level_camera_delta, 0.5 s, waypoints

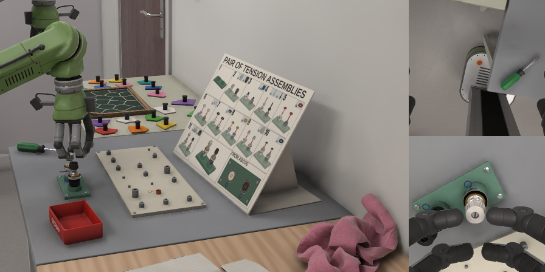R -272 523 1373, 7 100 -1, 12 0 99, 19, tips 18 -19 131, 18 16 131, -18 12 129, -18 -11 129. L -401 386 1689, -1 100 0, 48 0 -88, 126, tips 18 74 147, 18 -74 147, -18 -74 147, -18 74 147. Base. Camera 587, 1 32 95, 100 -2 0

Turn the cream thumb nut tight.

R492500517500373500502i500503500m500507501r500493501 L500500500 B500500500
